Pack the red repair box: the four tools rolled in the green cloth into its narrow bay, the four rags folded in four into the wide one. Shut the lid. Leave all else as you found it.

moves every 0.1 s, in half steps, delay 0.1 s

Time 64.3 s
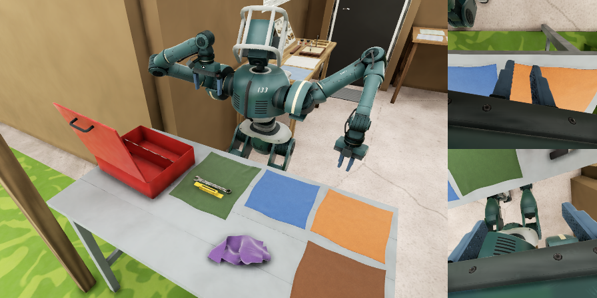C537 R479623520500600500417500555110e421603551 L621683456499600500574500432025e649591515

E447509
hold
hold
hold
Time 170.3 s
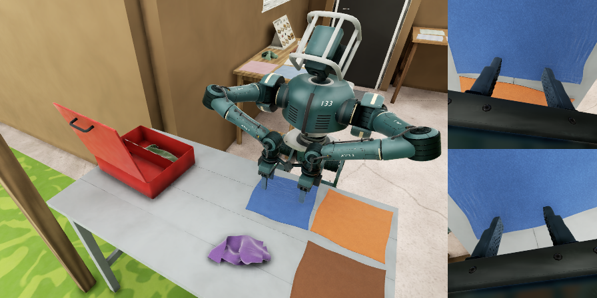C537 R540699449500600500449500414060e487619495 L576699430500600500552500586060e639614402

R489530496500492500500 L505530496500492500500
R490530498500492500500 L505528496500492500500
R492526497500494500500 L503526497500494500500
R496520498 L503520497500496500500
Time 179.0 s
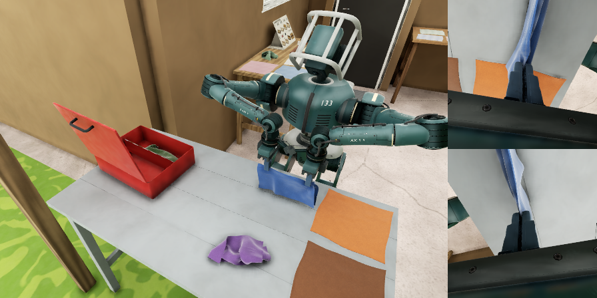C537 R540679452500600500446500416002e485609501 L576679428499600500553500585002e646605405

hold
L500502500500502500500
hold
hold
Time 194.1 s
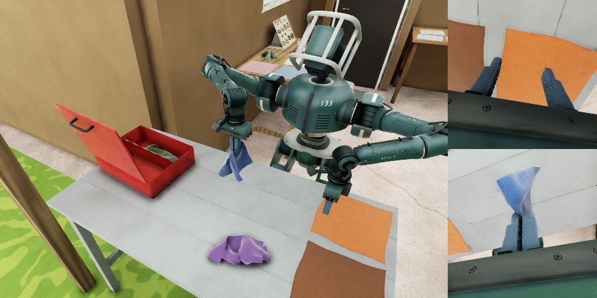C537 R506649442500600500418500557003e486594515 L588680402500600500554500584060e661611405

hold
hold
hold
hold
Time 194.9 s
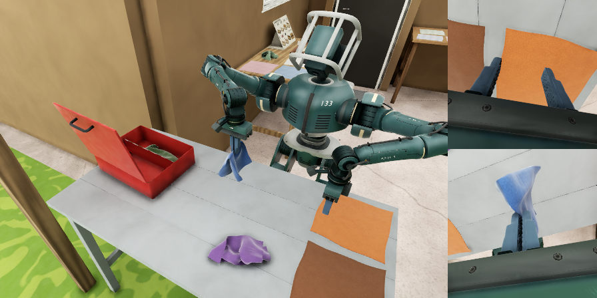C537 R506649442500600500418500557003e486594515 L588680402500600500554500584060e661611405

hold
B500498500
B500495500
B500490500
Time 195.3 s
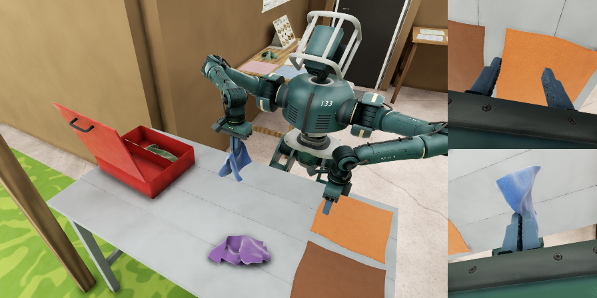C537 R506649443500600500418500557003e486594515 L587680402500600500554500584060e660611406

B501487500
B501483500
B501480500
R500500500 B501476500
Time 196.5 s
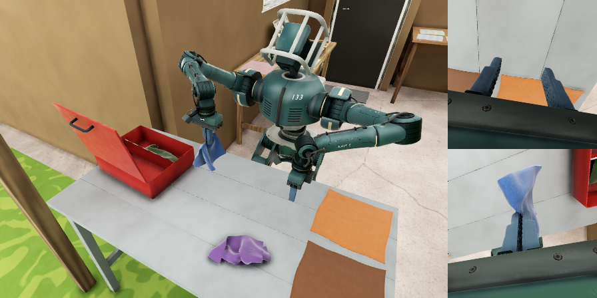C537 R477649460500600500418500557003e455594533 L558680419500600500554500584060e630611424

B501461500
B502461500
B502462500
B502462500
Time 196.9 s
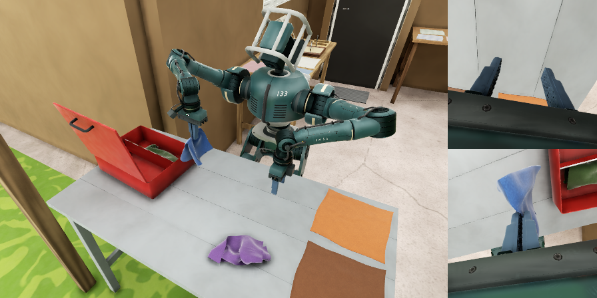C537 R463649468500600500418500557003e441594541 L544680428500600500554500584060e616611432

B501463500
B501465500
B501468500
B502470500
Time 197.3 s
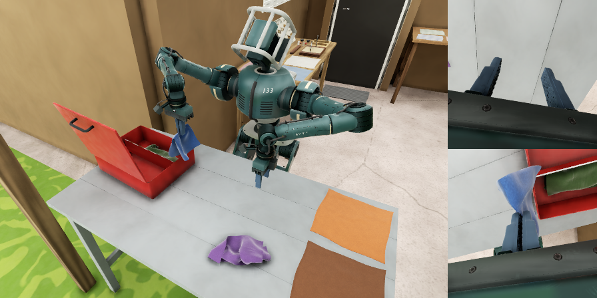C537 R449649476500600500418500557003e428594549 L531680436500600500554500584060e603611440

B502472500
B501475500
B501478500
B501482500
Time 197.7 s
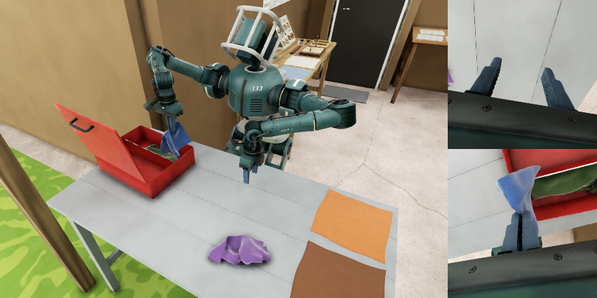C537 R439649482500600500418500557003e418594555 L521680442500600500554500584060e593611446

B500485500
B500489500
B500492500
hold
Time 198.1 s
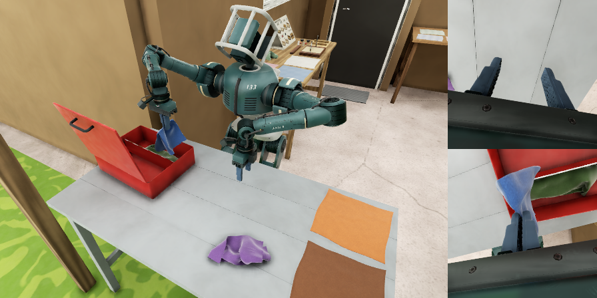C537 R434649485500600500418500557003e414594557 L516680445500600500554500584060e589611448

hold
hold
hold
hold
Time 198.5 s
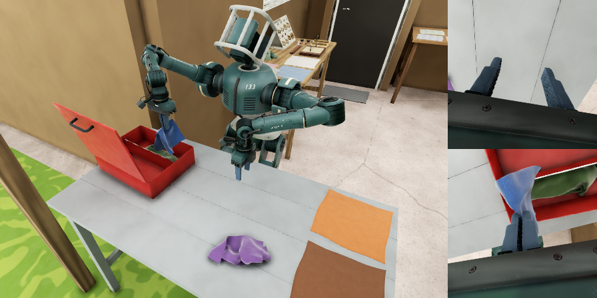C537 R434649485500600500418500557003e414594558 L515680445500600500554500584060e589611448

hold
R468500506
R437500513
R421502516
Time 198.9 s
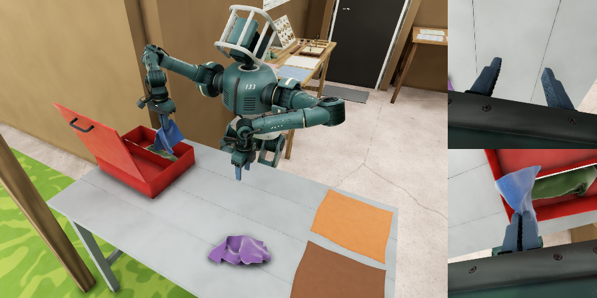C537 R430649486500600500418500557003e412596560 L515680445500600500554500584060e589611448

R422502515
R424502516e487510522
R424502516e490508519
R424500516e490510516
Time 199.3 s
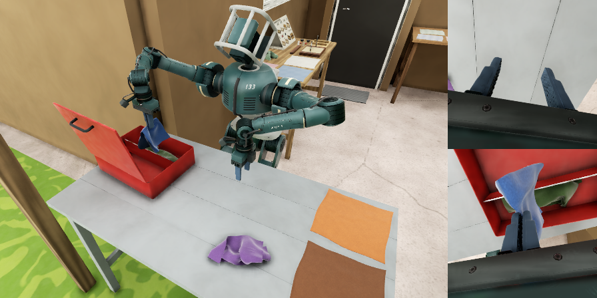C537 R413649490500600500418500557003e409599565 L515680445500600500554500584060e589611448

R425502515
R422502515
R422502515
R425500515
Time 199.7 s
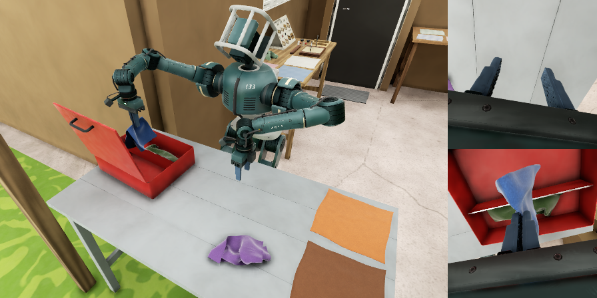C537 R396649493500600500418500557003e407602567 L515680445500600500554500584060e589611448

R425500515
R425502515e498506494
R425504515e499506490
R425502515e500510484
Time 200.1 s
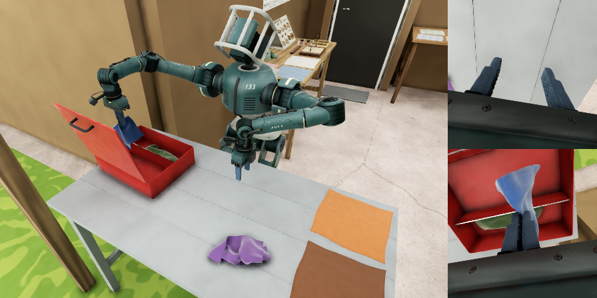C537 R380650496500600500418500557003e406604565 L515680445500600500554500584060e589611448

R427508513e501514480
R438522511
R455536510
R473546508
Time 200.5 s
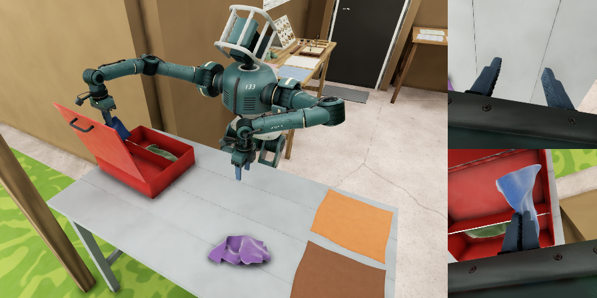C537 R366653499500600501418500557003e405608562 L515680445500600500554500584060e589611448

R484552506
R491554505
R493554504
R493554504
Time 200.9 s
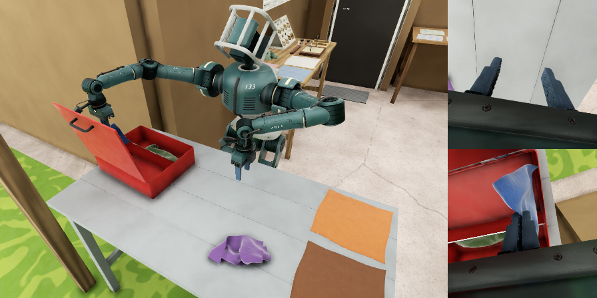C537 R363664501500600501418500557003e403614563 L515680445500600500554500584060e589611448

R493556504e495516504
R494556505
R494550505
R494532502
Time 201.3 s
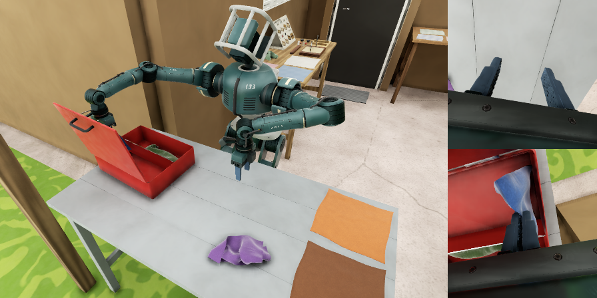C537 R361676502500600501418500557003e402618564 L515680445500600500554500584060e589611448

hold
hold
hold
hold
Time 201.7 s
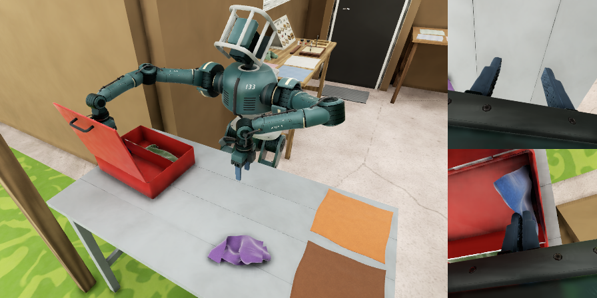C537 R361679502500600500418500557003e402618564 L515680445500600500554500584060e589611448

hold
hold
hold
hold
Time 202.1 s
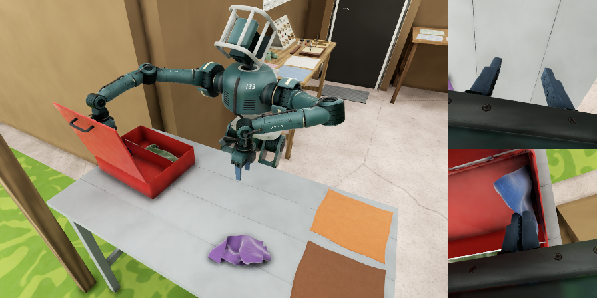C537 R361679502500600500418500557003e402618564 L515680445500600500554500584060e589611448

hold
hold
hold
hold
R503512497503500503500
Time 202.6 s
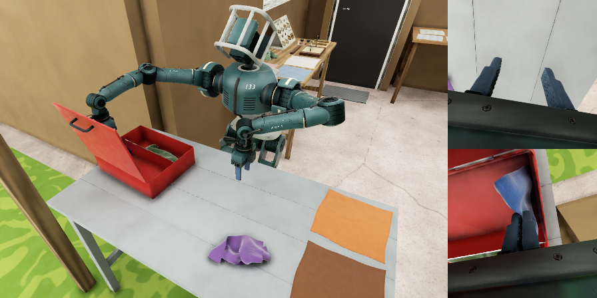C537 R361679502500600500418500557003e402618564 L515680445500600500554500584060e589611448

R508522493504500507500
R513524491505500509500
R518520490505500509500
R522516486505500506500
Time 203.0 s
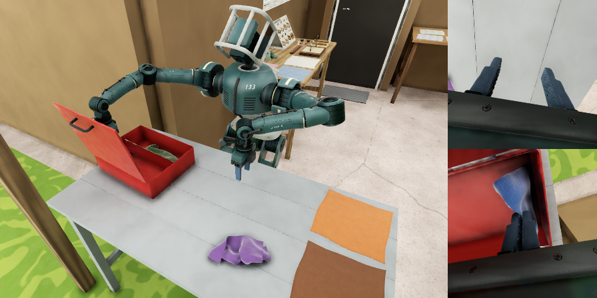C537 R363683500495600503418494557003e402619563 L515680445500600500554500584060e589611448

R525512483505500506500
R525510483505500509500
R527508482505500509500
R527508482505500506500
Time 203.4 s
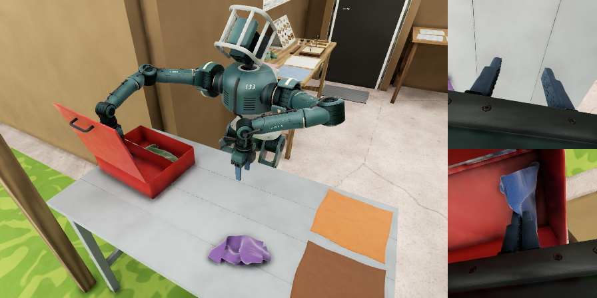C537 R368686497489599507418487556003e403618561 L515680445500600500554500584060e589611448

R525510483505500506500e509492479
R525512483505500509500
R524508485505500509500
R516506491
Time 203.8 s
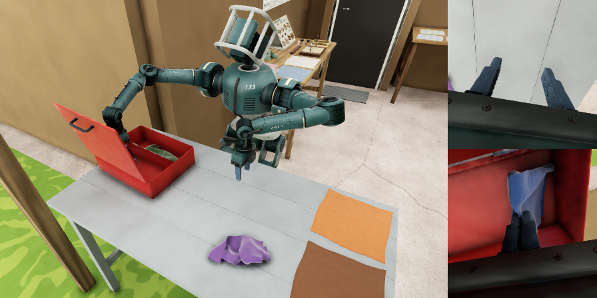C537 R374688493484598511419480555003e405617556 L515680445500600500554500584060e589611448

hold
R500500500
hold
hold
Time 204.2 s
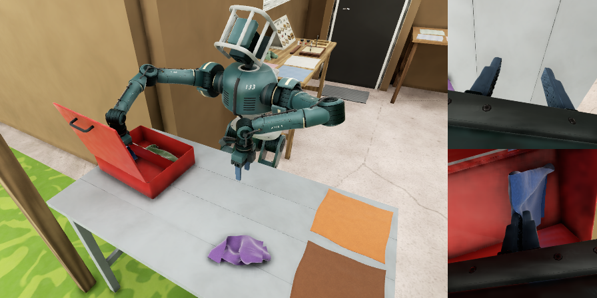C537 R375688492483598512419479555003e405617556 L515680445500600500554500584060e589611448

hold
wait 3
R508510493504500505500
R516522488508500512500
R521530484509500513500
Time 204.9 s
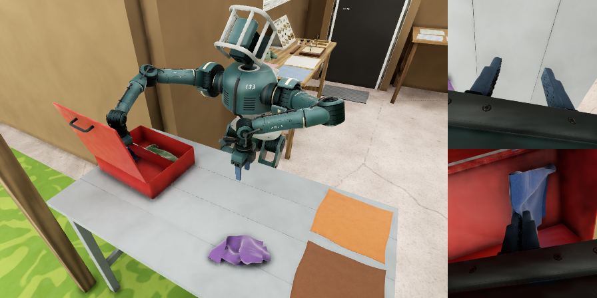C537 R377690491479597514420475555003e406617553 L515680445500600500554500584060e589611448

R521528484509500513500e509518474
R522526486508500512500e505528475
R522526486508500512500
R519528486509500513500
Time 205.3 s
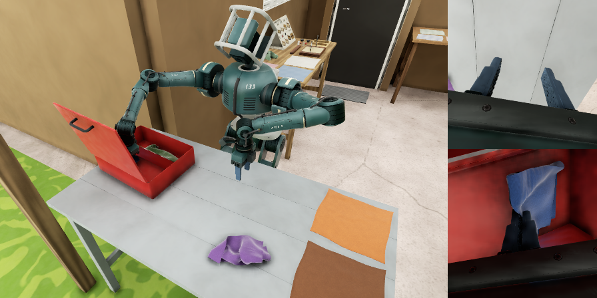C537 R381696488471593520423464553003e408622548 L515680445500600500554500584060e589611448

R519528486509500513500
R519526486508502512500
R518524487508500512500
R512516492
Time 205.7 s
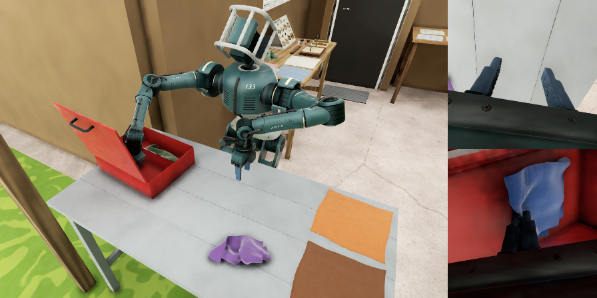C537 R385702485462589526427454550003e411625540 L515680445500600500554500584060e589611448

hold
R501500502
hold
R500500500500502500510
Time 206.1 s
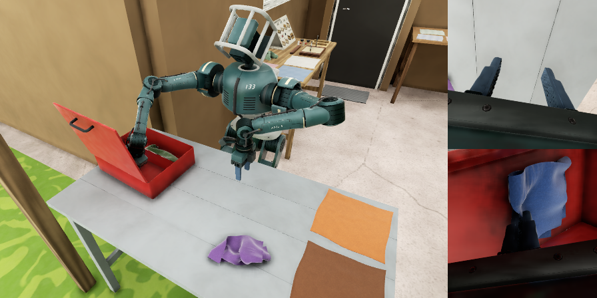C537 R386702485461588526427453550003e412625540 L515680445500600500554500584060e589611448

R500498500500502500508
R502496499501500502517
R503494497
R505494496500500500509
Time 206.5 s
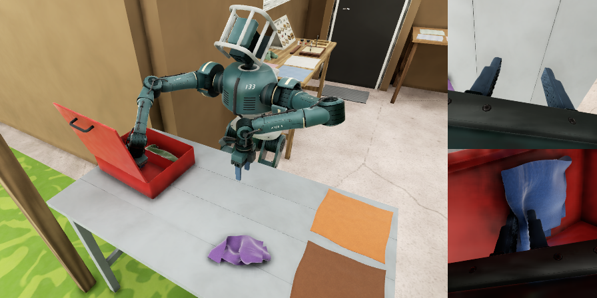C537 R386702485461588527428453550022e412625539 L515680445500600500554500584060e589611448

R509486495498500494500
R516474491492500488504
R519466489490500485500
R518464490490500485507
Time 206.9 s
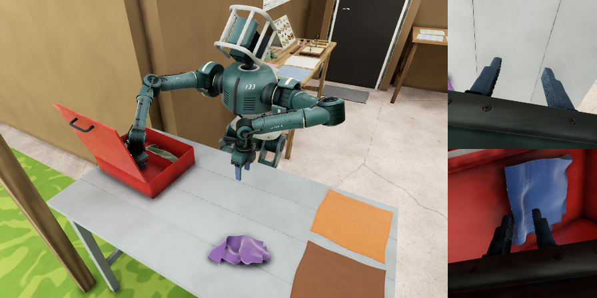C537 R389697483467592523425460552030e411623541 L515680445500600500554500584060e589611448

R513456499487500482500
R508444512485500476506e478470551
R503436521483500475500e476470561
R501434523482500473507e476480566
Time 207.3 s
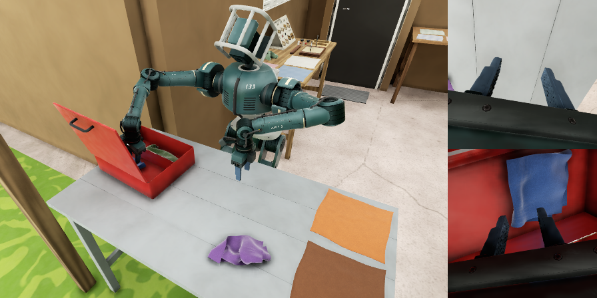C537 R391686485482598512420478555043e407617551 L515680445500600500554500584060e589611448

R500432524482500473500e479484564
R498434525483500475500e483486560
R499454517487500482500
R501482507
